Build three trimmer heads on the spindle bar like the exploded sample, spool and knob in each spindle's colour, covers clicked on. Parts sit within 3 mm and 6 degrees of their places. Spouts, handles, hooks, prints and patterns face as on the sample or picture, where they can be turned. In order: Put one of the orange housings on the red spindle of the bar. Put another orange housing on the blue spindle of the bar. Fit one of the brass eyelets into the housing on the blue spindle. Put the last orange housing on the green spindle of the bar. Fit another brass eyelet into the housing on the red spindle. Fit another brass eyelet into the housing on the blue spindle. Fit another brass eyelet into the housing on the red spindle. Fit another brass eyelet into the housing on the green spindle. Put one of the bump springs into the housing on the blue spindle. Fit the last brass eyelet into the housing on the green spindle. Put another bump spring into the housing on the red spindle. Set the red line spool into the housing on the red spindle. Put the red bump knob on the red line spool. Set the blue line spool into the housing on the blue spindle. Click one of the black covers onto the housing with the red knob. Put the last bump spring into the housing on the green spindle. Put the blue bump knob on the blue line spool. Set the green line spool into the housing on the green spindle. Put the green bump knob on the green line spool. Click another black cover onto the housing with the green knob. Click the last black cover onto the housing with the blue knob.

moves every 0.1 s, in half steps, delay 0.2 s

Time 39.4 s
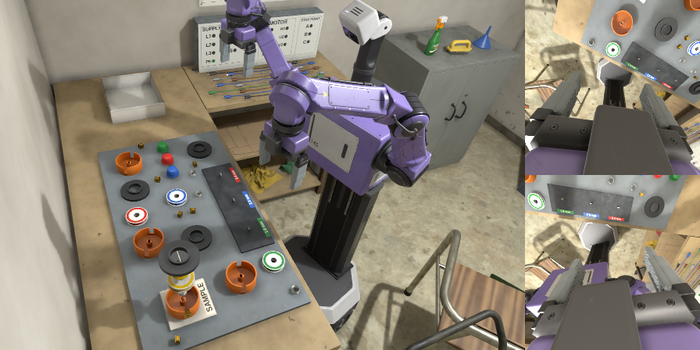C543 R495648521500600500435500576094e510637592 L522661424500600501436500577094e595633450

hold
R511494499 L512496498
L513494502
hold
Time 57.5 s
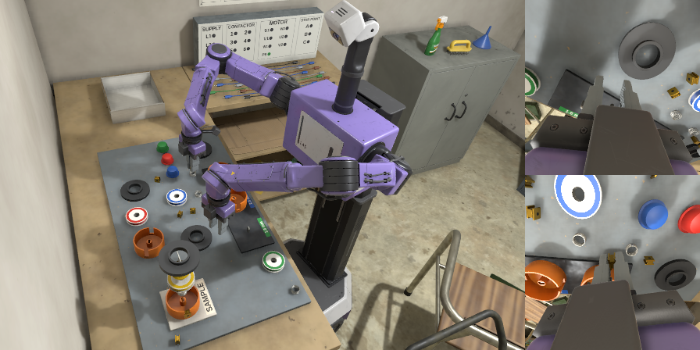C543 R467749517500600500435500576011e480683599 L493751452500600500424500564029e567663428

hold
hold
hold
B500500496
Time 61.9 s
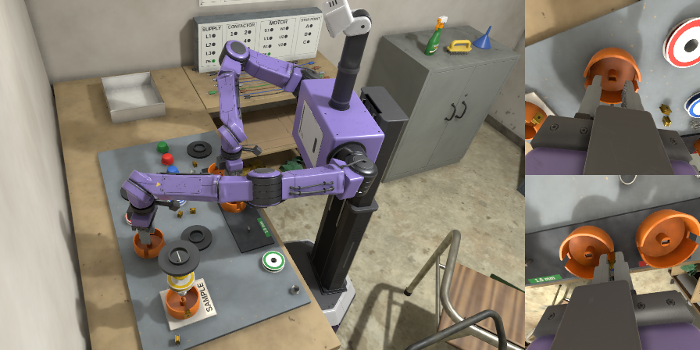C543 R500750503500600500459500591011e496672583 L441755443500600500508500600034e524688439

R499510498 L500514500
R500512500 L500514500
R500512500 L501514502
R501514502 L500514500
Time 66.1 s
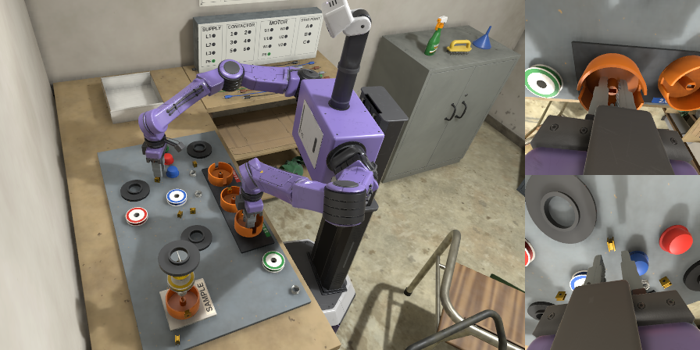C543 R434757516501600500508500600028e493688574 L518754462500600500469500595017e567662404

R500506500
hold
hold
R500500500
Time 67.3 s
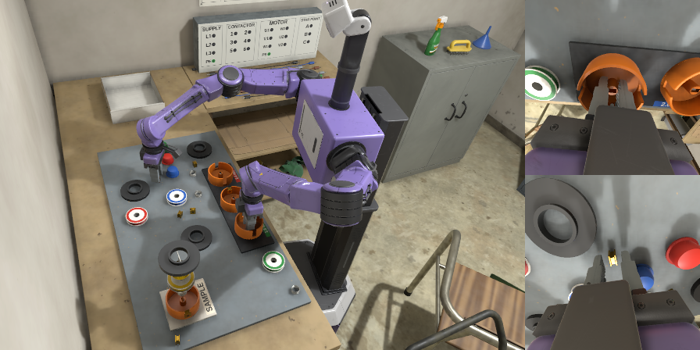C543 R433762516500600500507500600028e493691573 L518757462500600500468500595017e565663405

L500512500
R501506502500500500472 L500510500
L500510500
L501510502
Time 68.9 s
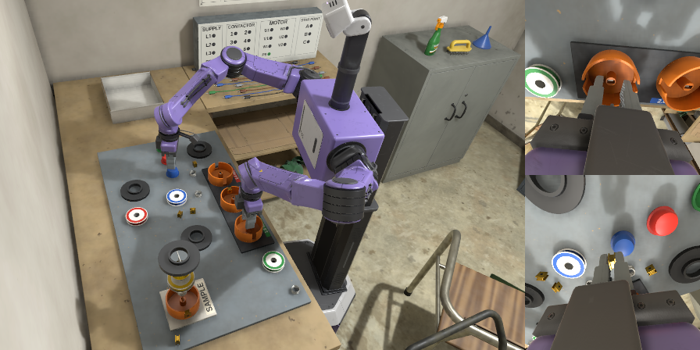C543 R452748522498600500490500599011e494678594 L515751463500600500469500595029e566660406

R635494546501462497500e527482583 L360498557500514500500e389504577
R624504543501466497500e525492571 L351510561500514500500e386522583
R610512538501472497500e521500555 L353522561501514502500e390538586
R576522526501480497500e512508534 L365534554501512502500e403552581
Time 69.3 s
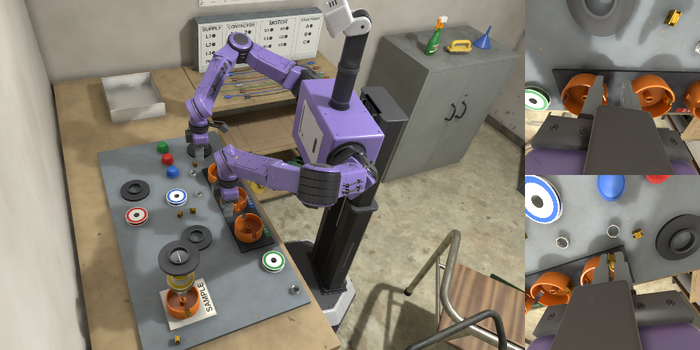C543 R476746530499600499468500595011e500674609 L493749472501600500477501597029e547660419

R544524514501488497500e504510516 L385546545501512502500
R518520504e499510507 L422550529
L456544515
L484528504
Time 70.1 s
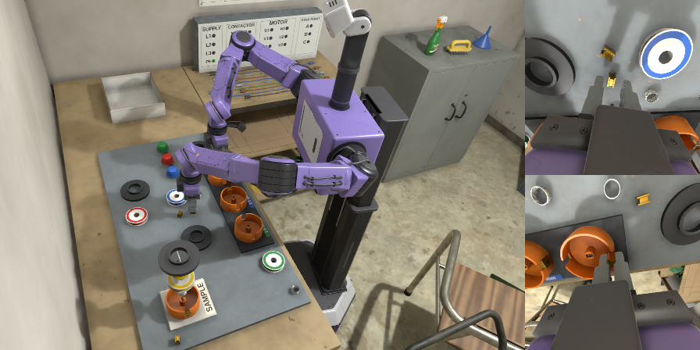C543 R486750533500600500459500591011e501675614 L470759481500600500484500599029e531671433

L500502500
R500502500 L502506499
R498504501500498500500 L502510499
R498508501 L502512499
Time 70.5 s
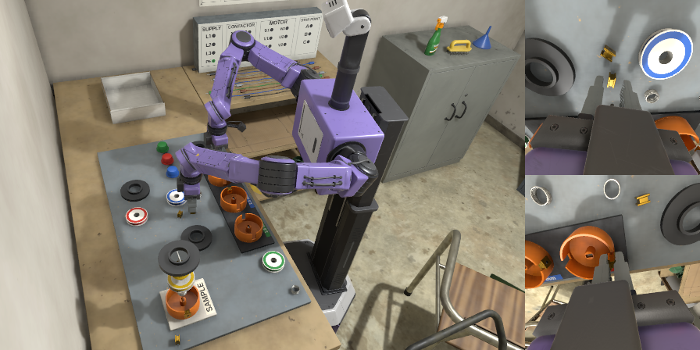C543 R486750533500600500459500591011e501676614 L470760481500600500484500599029e531672433

R498510501 L500512500
R500512500 L500514500
R500512500 L500514500
R502512499 L500514500
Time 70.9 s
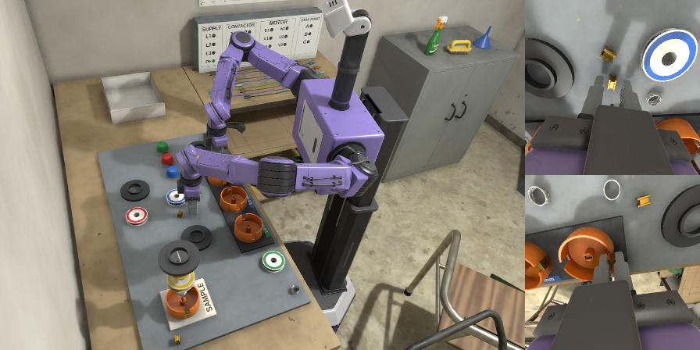C543 R485752533500600500458500591011e501676613 L470762481500600500484500599029e530672433

R500512500 L500512500
R500512500
R500512500 L500502500500500500471
R500512500 L500500500
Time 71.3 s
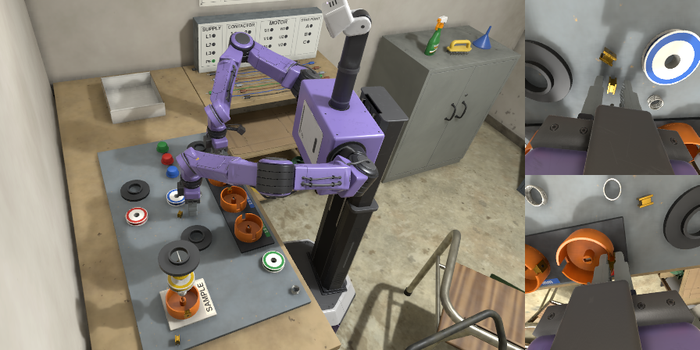C543 R485755533500600500458500591011e500677613 L470764481500600500484500599029e530673434

R502512499
R500512500
R500512500
R500512500
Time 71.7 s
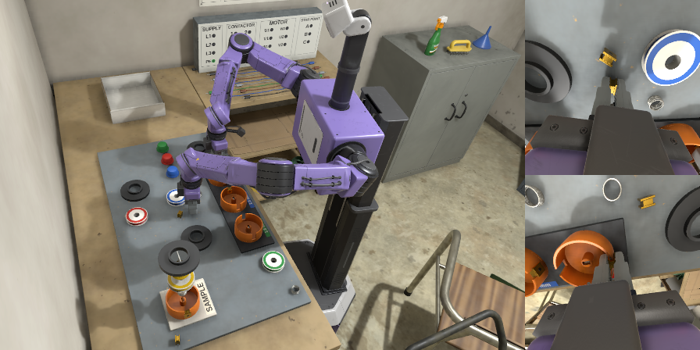C543 R486757533500600500458500591011e500678613 L470764481500600500484500599011e530674434

R500512500
hold
hold
hold
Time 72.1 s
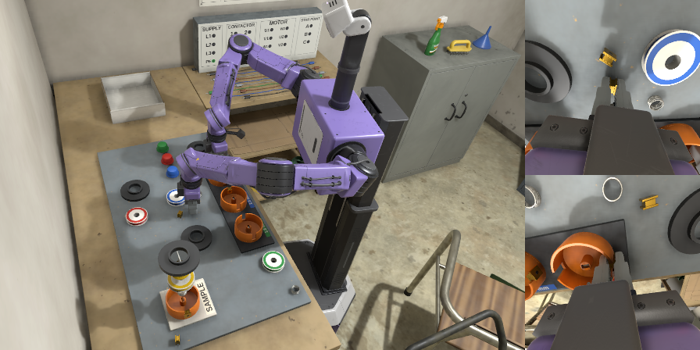C543 R486759533500600500458500591011e499679612 L470764481500600500484500599011e530673434

R500500500500500500510 L502482499
R500496500500500500509 L509460500500498500500
R500482500 L540432503500492500500e534452474
R501464502 L580420504500484500500e552434462
R498454501500492500500 L622426506500478500500e569422455
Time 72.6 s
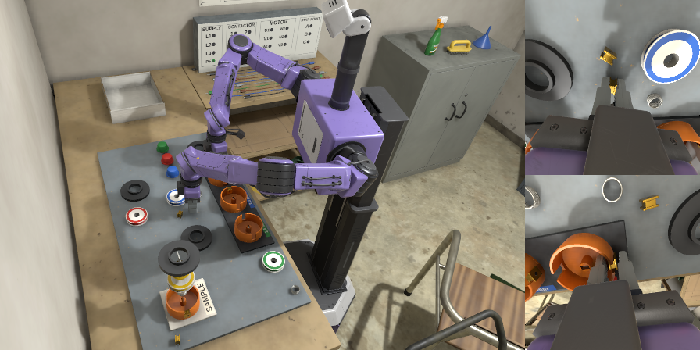C543 R485758533500600500458500591020e500678612 L471760481500600500483500599011e532670432

R494454501501478502500e507492508 L648444507500472500500e577422458
R481468506501452502500e502508508 L652470507501472497500e574436464
R467484511500428500508e500522512 L639492508501472497500e563452474
R456496515500408500500e497530511 L599510505501480497500e538474486
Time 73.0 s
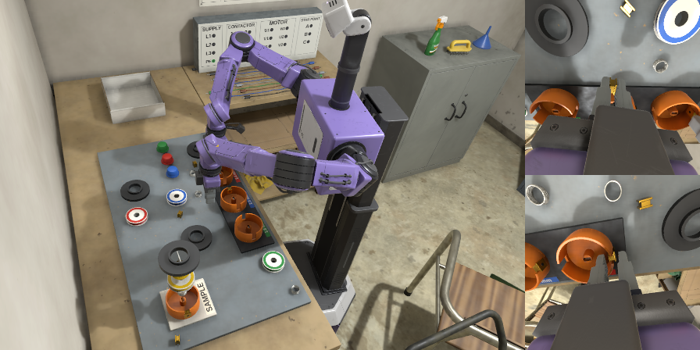C543 R485751533500600500452500587020e501677614 L492748482498600500470499595011e545656425

R451504515500398500500e496534509 L559522504499488498500e515490494
R451508515500394500500e496536505 L526518502e502500499
R451512515500392500500e496538505 Le498502501
R453514514500392500500e496540505
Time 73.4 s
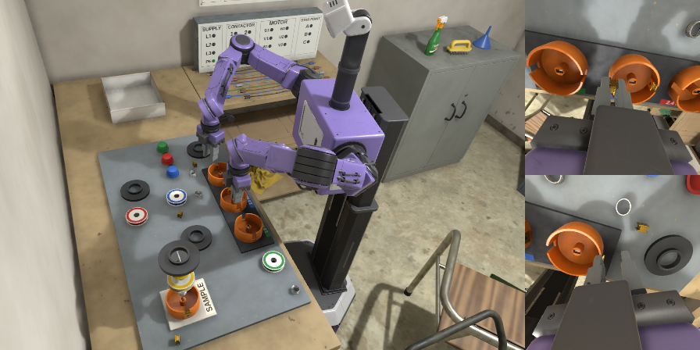C543 R477750536500600500413500549028e500682616 L508750483499600500459500591011e549653423

R453518514501394502500e495536498 L502500499
R458526514501402502500e496540502
R461532512501412502500
R473534508500438500500
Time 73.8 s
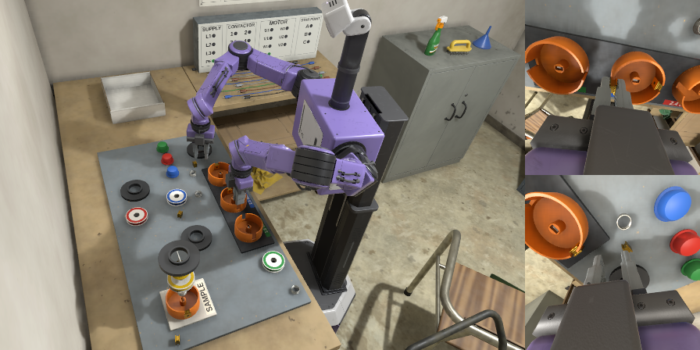C543 R468753539500600500402500479028e499689616 L509751483499600500459500591011e549653423

R484534504500462500500
R494522501
R498510501
hold
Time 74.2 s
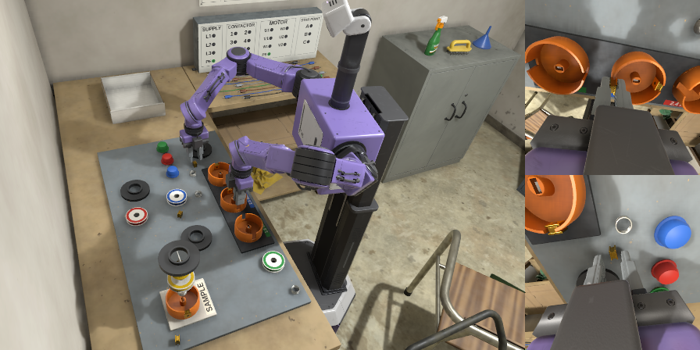C543 R464759540501600500412501452028e499694615 L509751483500600500459500591011e549653423

hold
hold
R500500500
R500504500500498500500 L500504500
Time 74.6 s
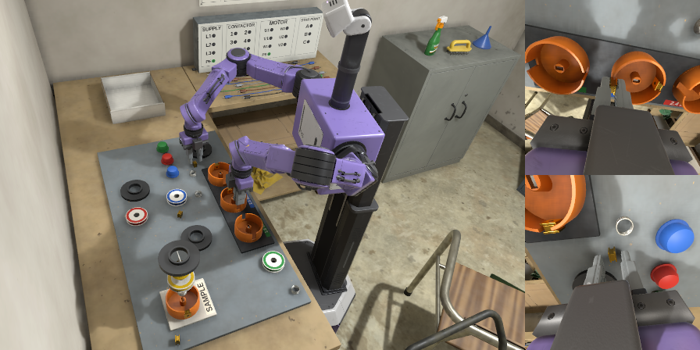C543 R464759540500600500413500451028e499694616 L509751483499600500459500591011e549653423

R500510500 L499510503
R500514500 L499514503
R500514500 L500514500
R500512500 L500512500
R500512500 L502512499
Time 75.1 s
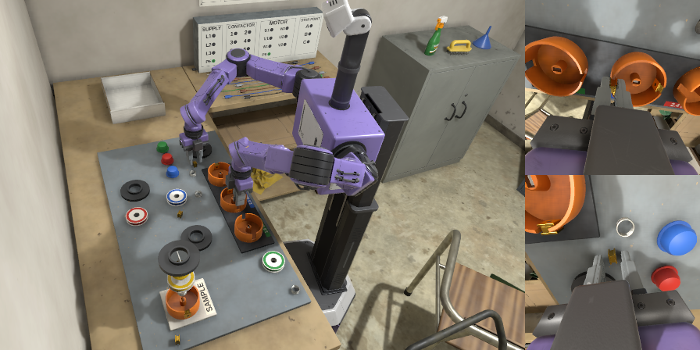C543 R464762540500600500413500450028e499695615 L508753483500600500459500591011e548653423

R502512499 L500512500
R501512502 L500512500
R500508500 L500512500
R500504500498498501472 L500514500
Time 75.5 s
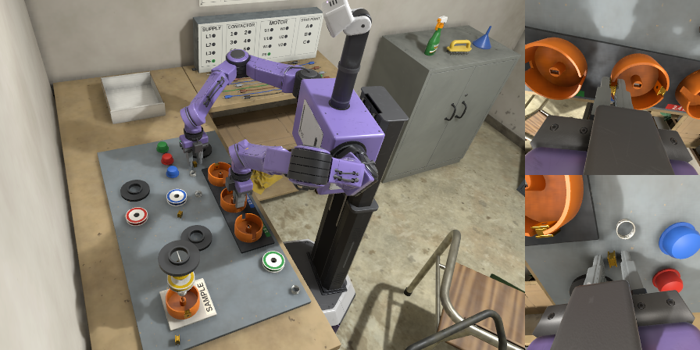C543 R464764540500600500413500450028e499695615 L509755483499600500459500591011e547654424

L500514500
L500512500
L500512500
L500512500
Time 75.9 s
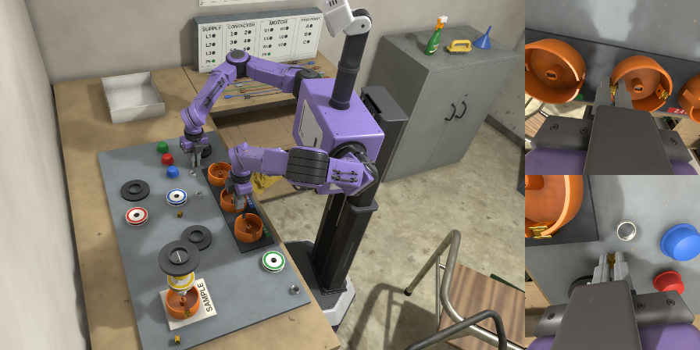C543 R464764540500600500414500450011e499696616 L508757483500600500459500591011e546655424

hold
hold
hold
R500488500500502500500 L502500499500500500510
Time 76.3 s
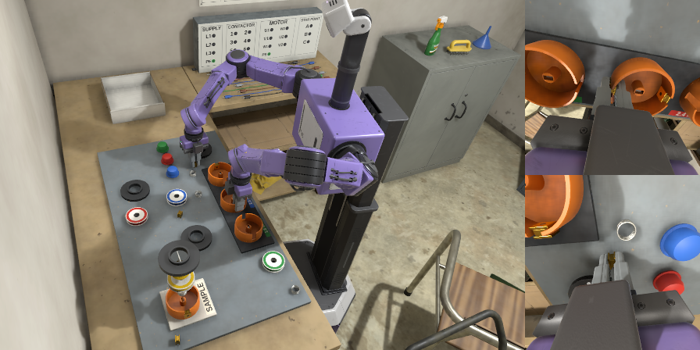C543 R464764540500600500414500450011e499696616 L508759483499600500459500591011e545655425

R504472498500504500500 L502496499500500500509e503506494
R513452491500518500500 L502482499
R525442479500536500500e497466490 L500466500500502500500
R537442468502556499500e495460482 L491452500500512500500
R547450461502570499500e494462481 L480452497500528500500
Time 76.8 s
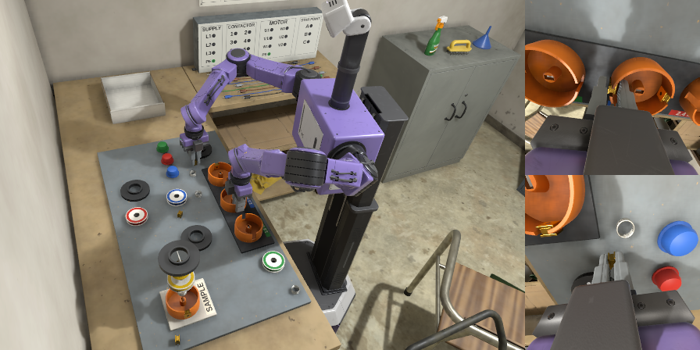C543 R465759539500600499411499455011e499692616 L509757483500600500459500591020e546655424

R551462456500580500500 L460464494502552499500
R552470453500584500500 L442476491499576498508e483532486
R554480452499584498500 L430490488499592498500e473548488
R554482452499584498500 L425496489500600500500e468554492
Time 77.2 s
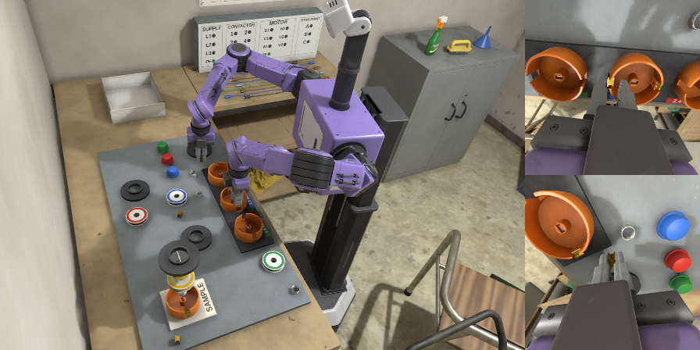C543 R473750532499600500400499496011e498685611 L504750482500600500479500598022e547657421

R555486454500584500500 L423500488500602500500e468554495
R555490454500586500500 L423502490501602502500e468554500
R555494454500586500500 L423504490501602502500e468554504
R553498455499584498500 L423508490501602502500e468552508
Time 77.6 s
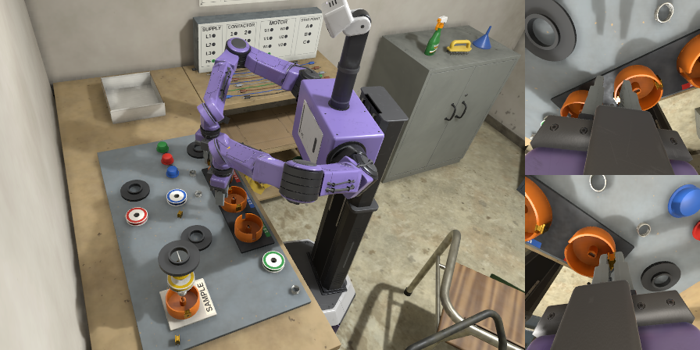C543 R483747524499600500411499546011e497677604 L491749480501600500538500592028e541667420

R549504460499576498500 L425510489498602501500e468552513
R542510465500564500500 L425512489498602501500e467552518
R530516476500544500500 L424516491499602503500e467554523
R517518486498526501500 L424522491501600502500e467554527
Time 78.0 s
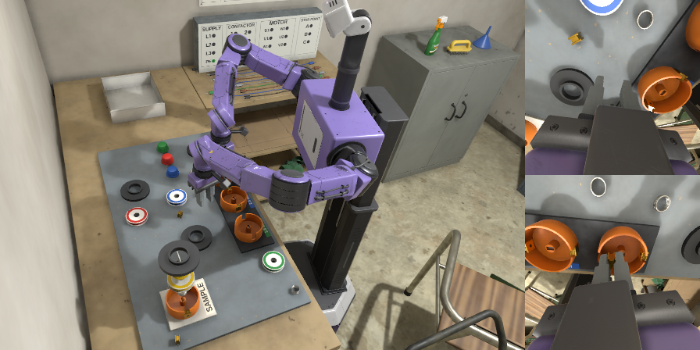C543 R492747516500600501444499583011e497671596 L478750478501600500585499553028e535676423

R506514494 L429530491501594502500e470556528
R502508499500504500500 L438534491500582500500e474554528
R500502500 L458538494499558503500
L476536497499534503500
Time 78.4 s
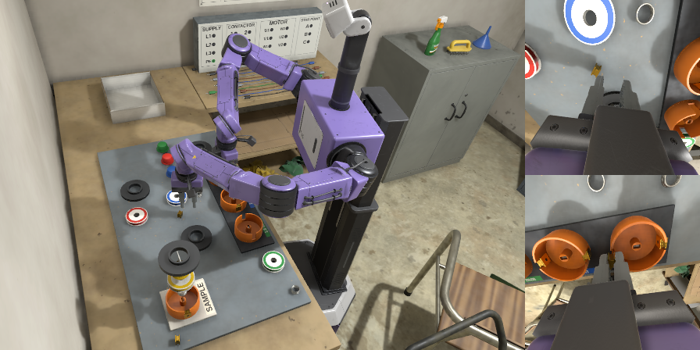C543 R495750514499600500458500591011e497670594 L465754477501600501600499496028e530686428

L490524499
L496510502
hold
hold
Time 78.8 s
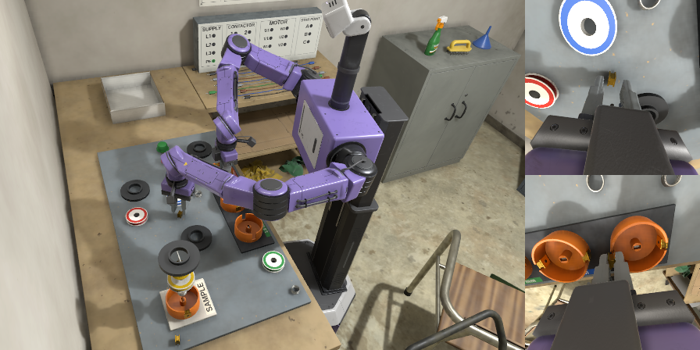C543 R495750514500600501458499591011e497670593 L460760476500600500597500475028e528690430

hold
R500500500
R500502500500502500500 L500504500
L501508502500502500500
R500506500 L501512502
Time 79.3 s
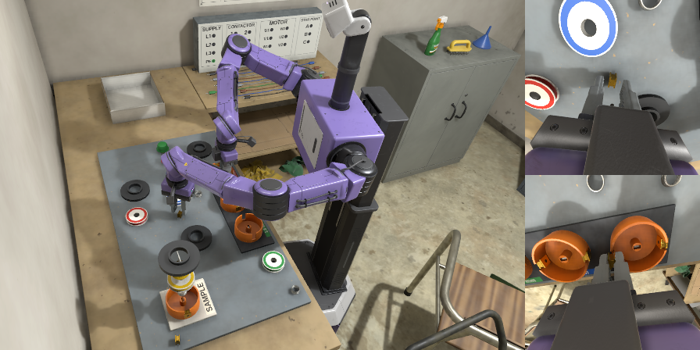C543 R495750514500600501458499591011e497670594 L460760476500600500597500476028e528690430

R500510500 L500514500
R500512500 L500514500
R500512500 L500514500
R500512500 L500512500
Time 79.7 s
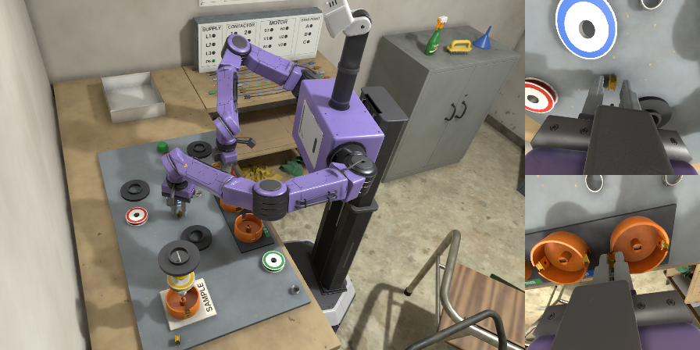C543 R495752514500600501459499591011e496671593 L460762476500600500597500475028e528691430

R500512500 L500512500
R500512500
R500512500 L500504500500500500472
R500512500
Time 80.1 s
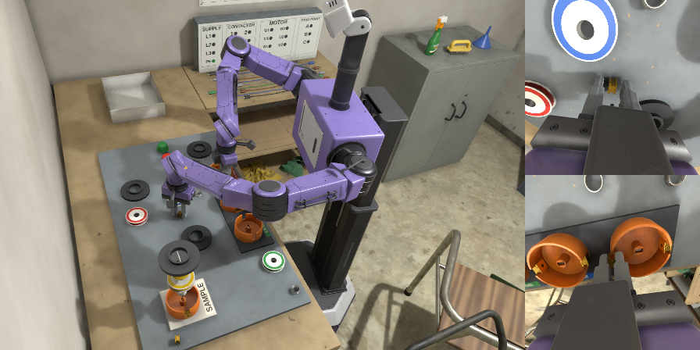C543 R495754514500600501459499591011e496672593 L460764476500600500597500475028e528692430

R500512500
R500512500
R500512500
R500512500
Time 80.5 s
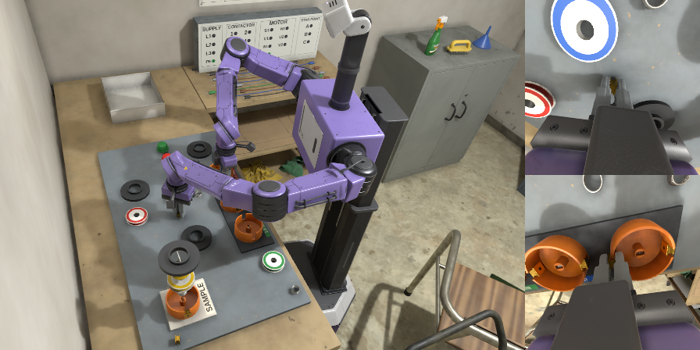C543 R495756514500600501459499591011e496673592 L460765476500600500597500475011e528692430

R503512501
hold
hold
R500500500
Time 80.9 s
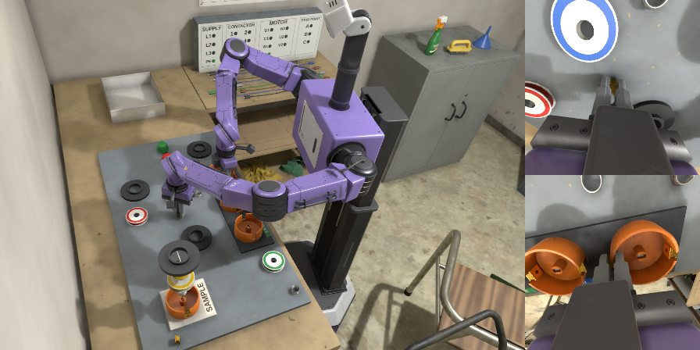C543 R495759514500600501459499591011e495674592 L460765476500600500597500475011e528692430

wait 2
R500500500500500500510 L503484501
R500498500500500500509 L508466498500502500500
R500482500e501498506 L530442488500512500500
R500464500 L558428477500522500500
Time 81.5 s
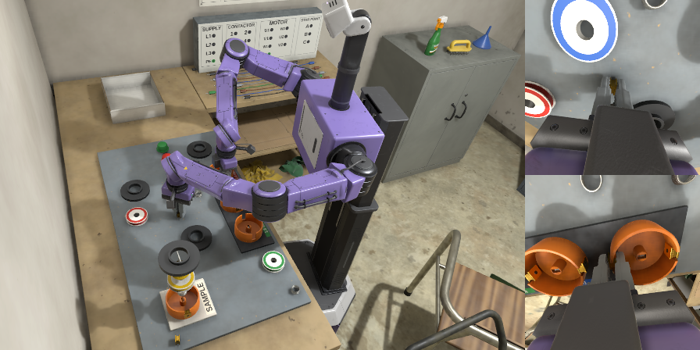C543 R495759514500600501459499591021e495674592 L460763476500600500597500475011e528690430

R494452497 L589428467500536500500e560464422
R481454490500500500522 L611440457500544500500e574476411
R448474472 L624456452501550497500e587486409
R413498454 L628468450501552497500e594496414
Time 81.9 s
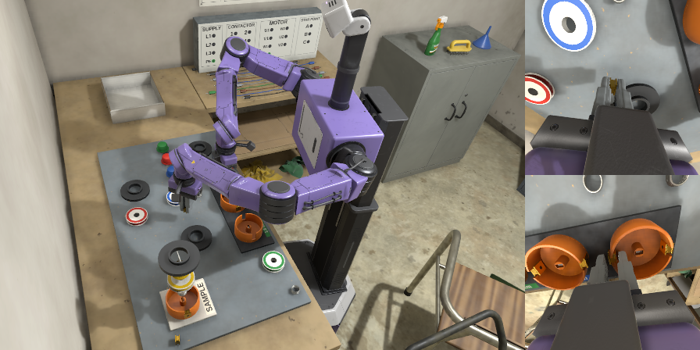C543 R494753513500600500459500591020e496671593 L471752472499600500592501461011e537684417

R394528444 L631478451500554496500e600506420
R395550446 L631486451499554498500
R427558463498500501500 L632492450499554498500
R462552480 L631498451499554498500
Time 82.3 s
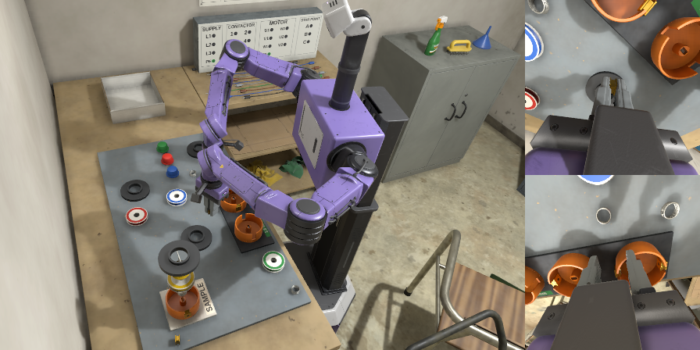C543 R480753506501600501459500591042e494677583 L493746464499600501575501434011e555684402

R487532493e495526491 L622508456499550498500
L607518462499544498500
L574528473499530498500
L543530483498518496500
